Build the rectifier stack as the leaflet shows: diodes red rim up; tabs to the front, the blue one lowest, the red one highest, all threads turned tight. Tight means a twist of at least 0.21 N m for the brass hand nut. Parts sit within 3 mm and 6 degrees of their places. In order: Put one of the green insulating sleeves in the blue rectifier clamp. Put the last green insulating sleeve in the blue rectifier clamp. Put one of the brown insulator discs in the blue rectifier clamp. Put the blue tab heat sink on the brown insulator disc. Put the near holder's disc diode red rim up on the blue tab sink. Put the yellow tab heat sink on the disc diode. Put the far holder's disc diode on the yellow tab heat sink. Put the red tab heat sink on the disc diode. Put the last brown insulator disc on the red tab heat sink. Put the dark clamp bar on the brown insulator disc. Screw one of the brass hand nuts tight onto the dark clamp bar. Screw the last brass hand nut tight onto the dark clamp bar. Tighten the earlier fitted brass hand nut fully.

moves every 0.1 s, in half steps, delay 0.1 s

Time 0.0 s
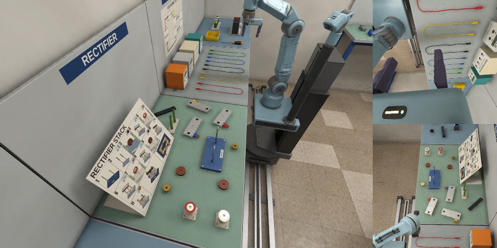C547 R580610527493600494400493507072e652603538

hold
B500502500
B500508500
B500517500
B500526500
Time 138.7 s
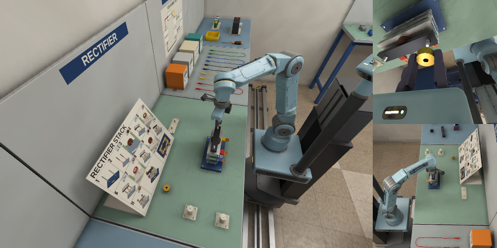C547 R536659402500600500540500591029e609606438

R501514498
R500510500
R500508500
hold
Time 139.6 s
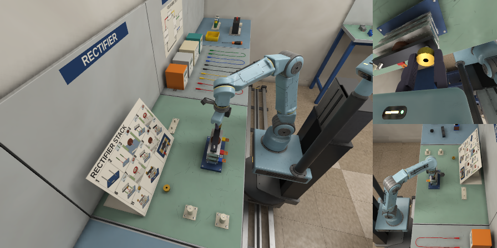C547 R536663402500600500540500591029e609606438

R504512495500542500500
R510504493500576500500
R509504491500594500500
R508504488500598500500
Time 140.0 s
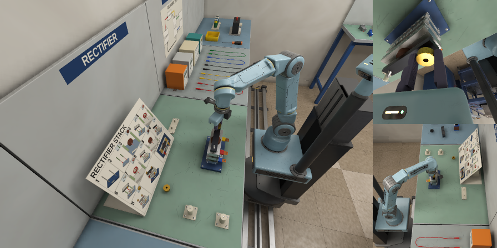C547 R537665402500600500565500576029e610606437

R506504487502598501500
R503504488502598501500
R501504487500598500500
R499504488500598500500
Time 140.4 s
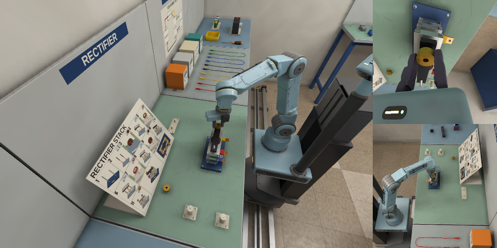C547 R538665399500600500599500512029e611606435

R497504488500600500500
R494504489500600500500
R492504490500600500500
R491504491502600501500
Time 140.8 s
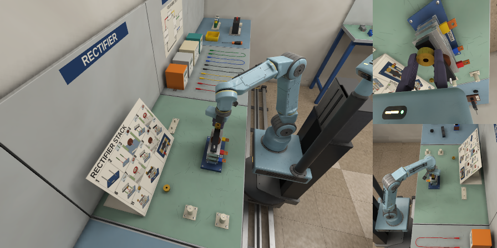C547 R538665397500600500581500442029e610606433

R489504495502602501500
R486504496500602500500
R487504499500602500500
R487504501500604500500
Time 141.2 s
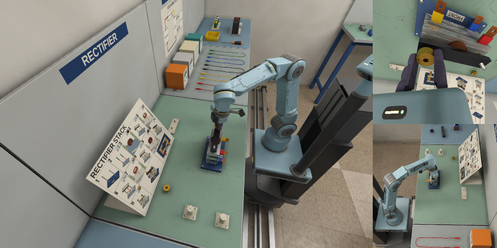C547 R535665395500600500520500402029e608607431

R487504505500604500500
R489504506500604500500
R490504508500604500500
R491504511500606500500
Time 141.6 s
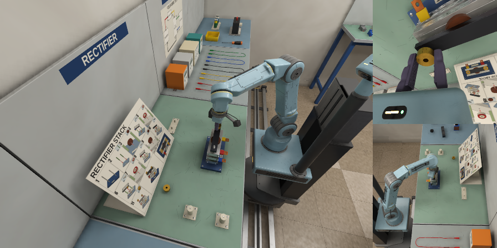C547 R533665396500600500446500416029e607607430

R494504513501608498500
R496504514501608498500
R500504515502608501500
R502504514502608501500
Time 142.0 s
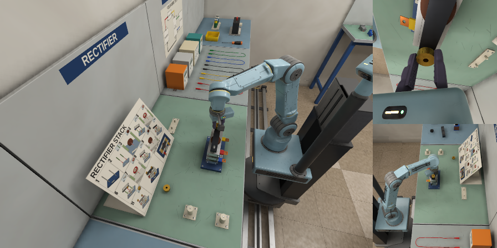C547 R531665398500600499402500479029e607607428

R505504513501604498500
R508504512501602498500
R510504511500604500500
R511504509500602500500
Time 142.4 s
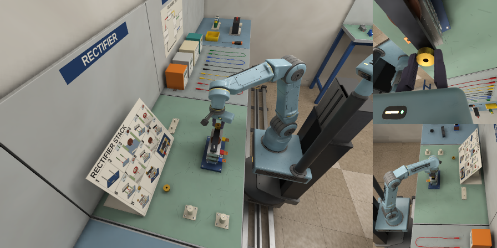C547 R532665401500600500416500555029e608607428

R513504506501600498500
R514504504501598498500
R510504502501568498500
R506504501501530498500
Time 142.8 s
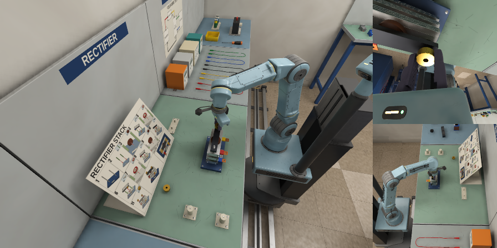C547 R534665402500600500476500597029e611606427

hold
hold
R500504504500500500510
R499504508500494500509
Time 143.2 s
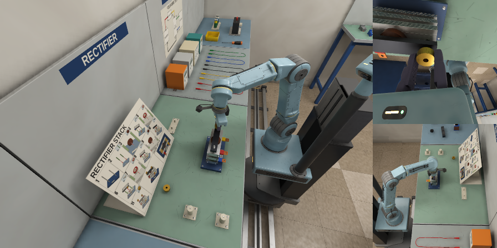C547 R534665402500600500490500599029e612606427

R493502506501460498500
R487500499501422498500e483504508
R485500493500404500500
R486500492500400500500
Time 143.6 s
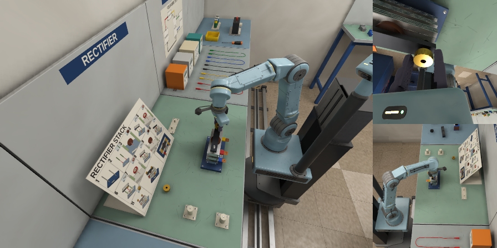C547 R533666403500600500461500592038e610606428

R489500486500398500500
R491500485500396500500
R493500486500398500500
R497500483500396500500
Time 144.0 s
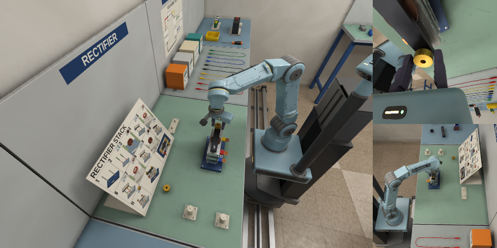C547 R530666401500600500408500539038e607607429

R501500483501394498500
R506500483501394498500
R507500485500394500500
R510500487498392499500
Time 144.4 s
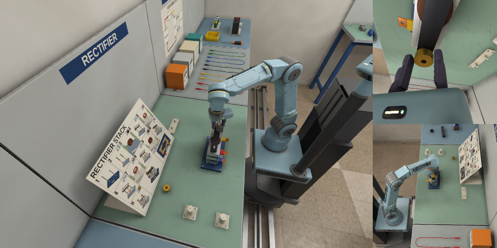C547 R531666397500600500408500462038e605608429

R512500488500394500500
R513500491500394500500
R516500494500396500500
R516500499500398500500
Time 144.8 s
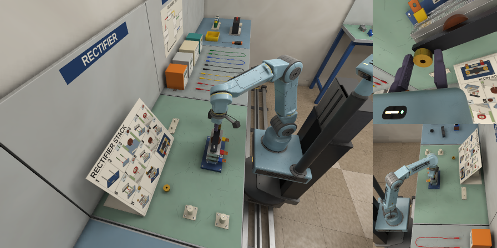C547 R533666394500600500463500407038e606607430

R517500501500398500500
R516500503500398500500
R515500507500400500500
R513500510500402500500
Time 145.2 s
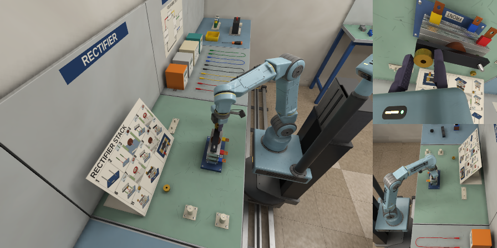C547 R536666395500600500539500408038e609607432

R510500511501402498500
R508500512500402500500
R506500516500402500500
R504498515500404500500
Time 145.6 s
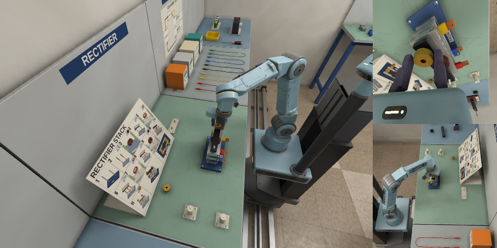C547 R539666397500600500591500458038e611606434

R500500515500406500500
R498500514500404500500
R496500514498404499500
R492500514498402499500
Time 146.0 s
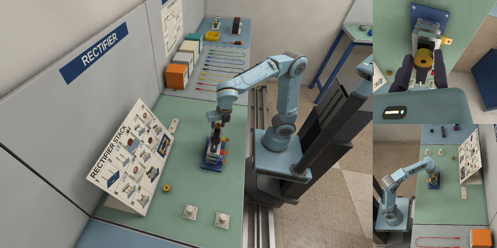C547 R539666400500600500596500529038e612605436

R490500513500404500500
R489500510500404500500
R489500504500430500500
R493500497500470500462
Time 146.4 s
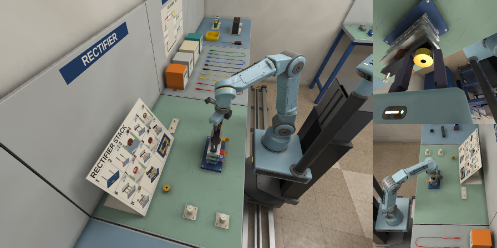C547 R537666403500600500552500585038e610606438

hold
hold
hold
hold
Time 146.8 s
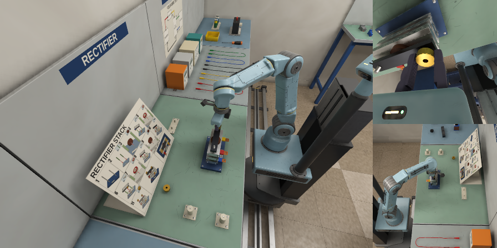C547 R536666402500600500540500592029e609606438

hold
R500500500500502500500
R503500499500530500500
R507500494500570500500
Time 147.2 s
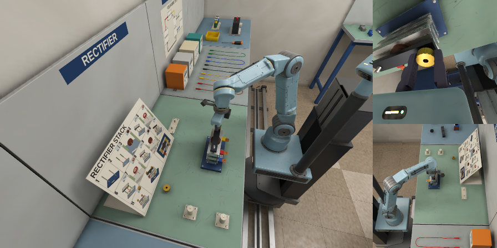C547 R536666402500600500541500591029e609606438

R508500493500592500500
R507502490500598500500
R505502489500596500500
R503502488500596500500
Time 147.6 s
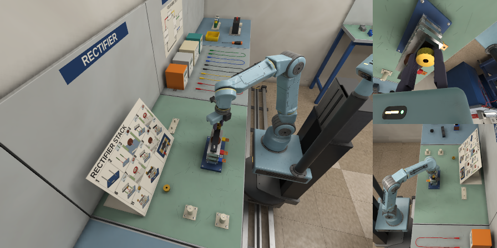C547 R538666401500600500586500551029e611606436

R500502489500598500500
R499502488500598500500
R496502489502598501500
R494502489502598501500
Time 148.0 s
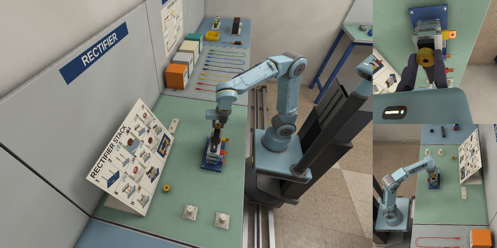C547 R538666398500600500598500481029e611606434

R491502491500598500500
R491502491500598500500
R489502495502598501500
R488502497500600500500
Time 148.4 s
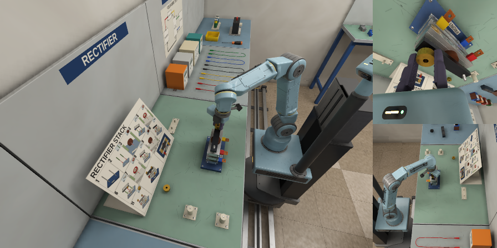C547 R537666396500600500559500419029e609606432

R487502499500602500500
R487502501502602501500
R488502503502602501500
R489502506500602500500
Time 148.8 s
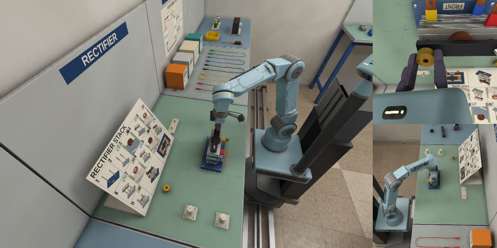C547 R534666395500600500487500401029e607607430

R490502508500604500500
R491502509501604498500
R492502512501606498500
R494502513500606500500
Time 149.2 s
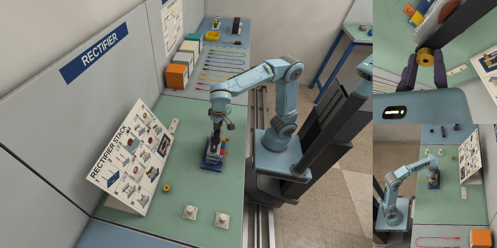C547 R532666397500600500421500438029e606607429

R499502513500606500500
R501502513501606498500
R503502512501604498500
R506502511501604498500
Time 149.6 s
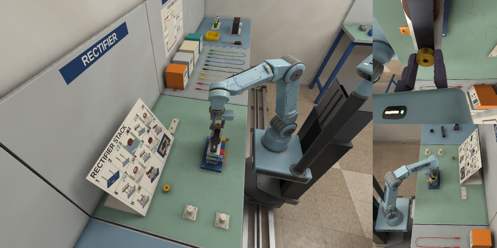C547 R531666399500600500401500514029e607607428

R507502510500602500500
R509502509500602500500
R510502507500600500500
R511502505500598500500
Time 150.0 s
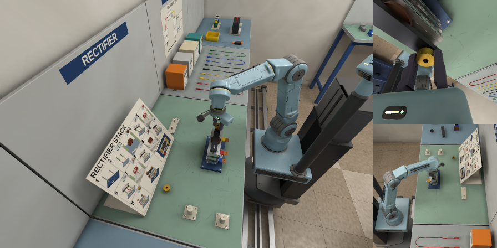C547 R532666402500600500439500579029e609607427

R510502502500580500500
R504502500500540500500
hold
hold
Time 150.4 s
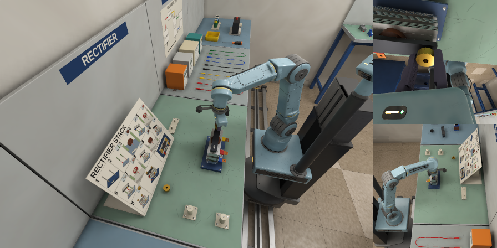C547 R534666402500600500489500599029e611606427

R500502504500500500510
R499502508500494500509
R493500506500458500500
R487498499500422500500
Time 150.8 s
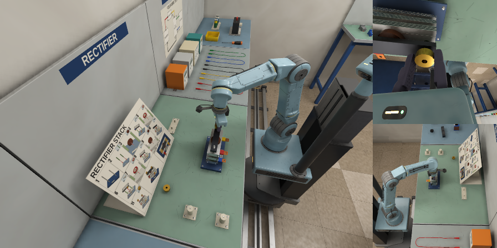C547 R534666403500600500488500599038e612606427

R485500493500404500500e480504506
R487500490500398500500e479506508
R488500488500398500500
R491500485500398500500
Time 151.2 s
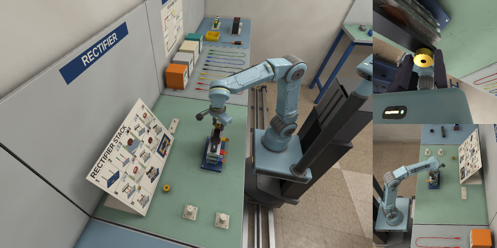C547 R532666402500600500429500571038e608607429

R493500486500398500500
R496500485501398498500
R499500482501394498500
R504500482500392500500
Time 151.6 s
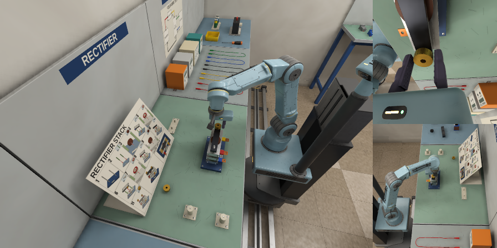C547 R530666399500600500400500501038e606608429

R508500486500394500500
R510500487500394500500
R512500488500394500500
R515500491500394500500
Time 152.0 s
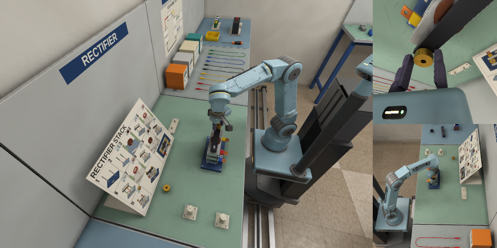C547 R531666396500600500430500429038e605608430

R516500494501396498500
R516500499501398498500
R515500500498398499500
R516500503498398499500
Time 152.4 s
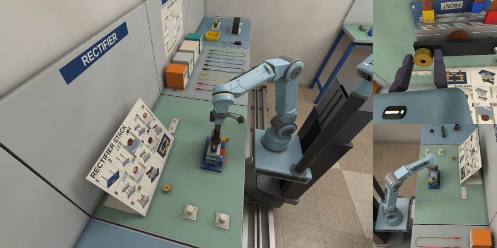C547 R535666394500600500501500400038e607607431

R515500507500400500500
R513500510500402500500
R510500511500402500500
R508500512500402500500
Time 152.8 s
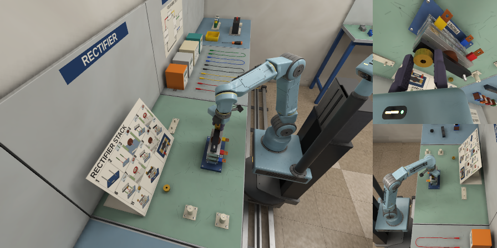C547 R538666396500600500570500428038e610606433

R507500514500404500500
R503500517500404500500
R500500515498406499500
R498500514498404499500
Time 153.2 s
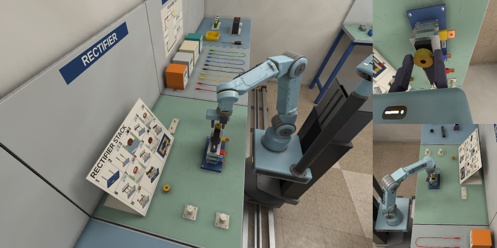C547 R539666399500600500600500493038e612606435

R496500514500404500500
R493500515500404500500
R490500513500402500500
R487500509500402500500
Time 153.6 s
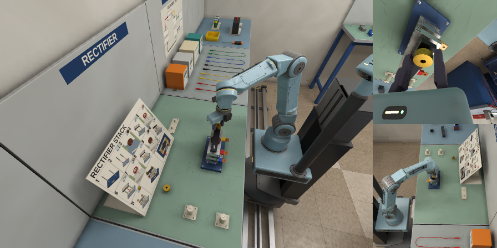C547 R538666402500600500579500561038e611606437

R489500504500432500500
R495500498498472499462
R498500495
R499500497500500500500
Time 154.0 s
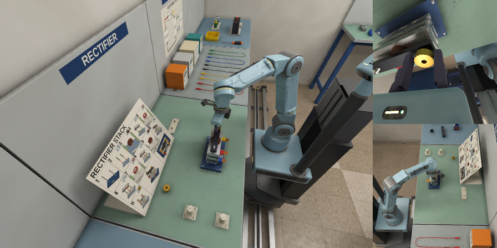C547 R536666403500600500541500591034e609606438

hold
hold
hold
hold
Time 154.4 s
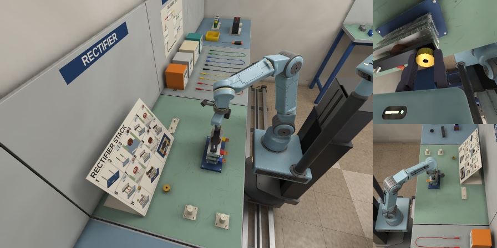C547 R536666402500600500540500591029e609606438

R503500499500530500500
R506500496500570500500
R508500493502592501500
R506500492502596501500
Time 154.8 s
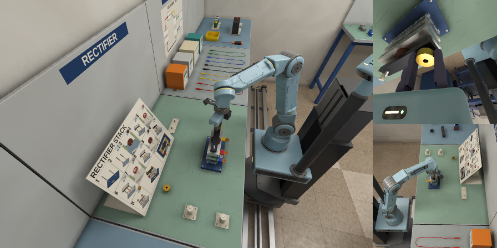C547 R537666402500600500562500579028e610606437

R505500489500596500500
R502500490500598500500
R500500489500598500500
R499500488500598500500
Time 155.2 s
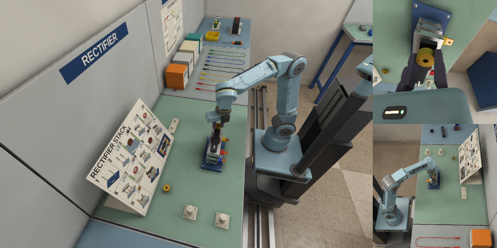C547 R538666399500600500599500517028e611606435

R496500489500598500500
R493500490500598500500
R493500492500598500500
R490500493500598500500
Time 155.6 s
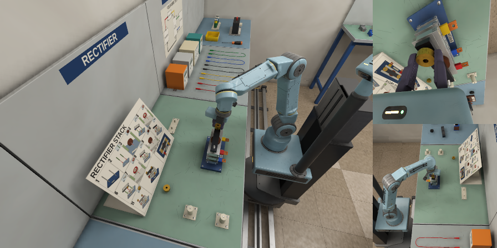C547 R538666397500600500584500446028e610606433

R489500495500598500500
R488500497500602500500
R487500499500602500500
R488500501501602498500
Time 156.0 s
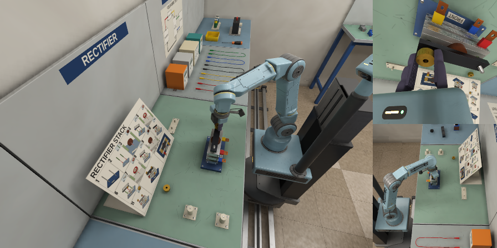C547 R536666395500600500525500403028e608607431

R488500503501602498500
R489500506500602500500
R490500508502602501500
R491500509502604501500
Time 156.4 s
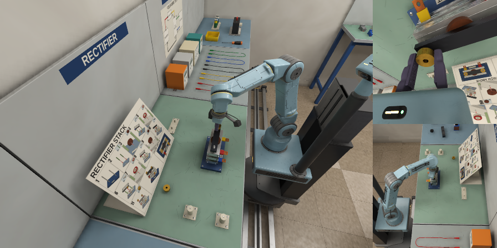C547 R533666396500600499450500413028e607607430

R492500512500606500500
R496500514500606500500
R499500513500606500500
R501500513500604500500
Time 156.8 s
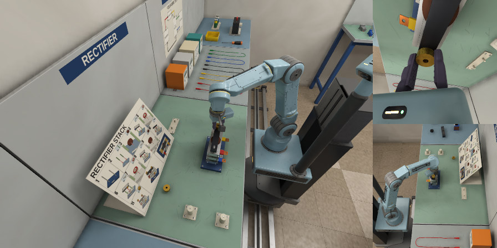C547 R531666398500600500403500475028e607608429

R503500512500604500500
R506500511500602500500
R507500510500602500500
R509500509500602500500
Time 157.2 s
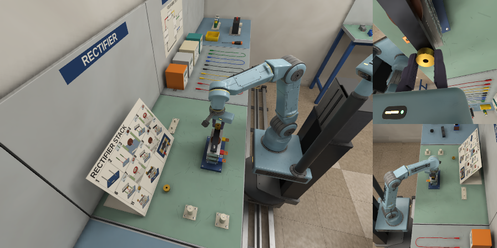C547 R532666401500600500413500550028e608607428

R510500507500600500500
R511500505500598500500
R510500502500578500500
R504500502500540500500
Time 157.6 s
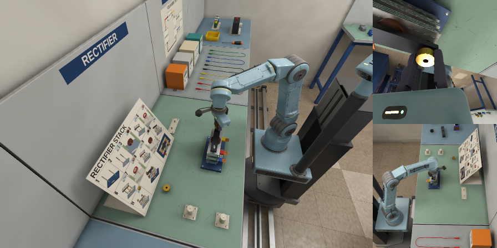C547 R534666402500600500472500596028e611606427

R502500501500512500500
R500500500
hold
R499500502500498500510
